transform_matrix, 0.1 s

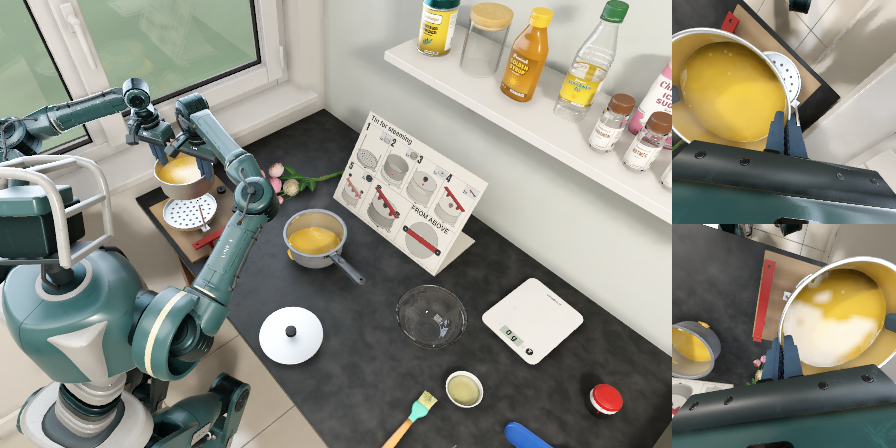R 494 10 221, -1 4 -100, 1 100 4, 3. L 499 157 219, 0 -4 -100, 1 100 -4, 3. Base. Camera -265 -668 1091, 62 24 -75, 37 -93 1
right matrix: -1.000 0.013 -0.008 0.494 0.013 0.999 0.037 0.010 0.008 0.037 -0.999 0.221; gripper: 0.003
left matrix: -1.000 0.014 0.005 0.499 0.014 0.999 -0.039 0.157 -0.006 -0.039 -0.999 0.219; gripper: 0.003
base: 0.000 0.000 0.000

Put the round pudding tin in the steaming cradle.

right matrix: -1.000 0.015 -0.006 0.494 0.015 0.999 0.030 0.034 0.006 0.029 -1.000 0.217; gripper: 0.000
left matrix: -1.000 0.019 0.006 0.500 0.018 0.999 -0.029 0.181 -0.007 -0.029 -1.000 0.215; gripper: 0.000
